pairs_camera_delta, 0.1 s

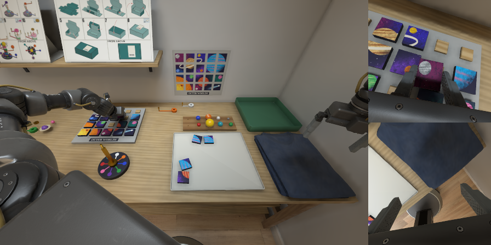R 462 57 435, 0 73 68, 88 33 -35, 110. L -399 -48 855, -5 13 99, 100 -5 6, 44. Base. Head 29 43. Camera 609, 0 -73 -68

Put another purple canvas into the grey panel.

R: position x=+0 y=+0 z=+0 | L: position x=-55 y=-16 z=+18 rotation rx=+0.3 ry=+0.7 rz=+0.6 grip=-3 | base forward=+0 left=+0 turn_left=+0.0
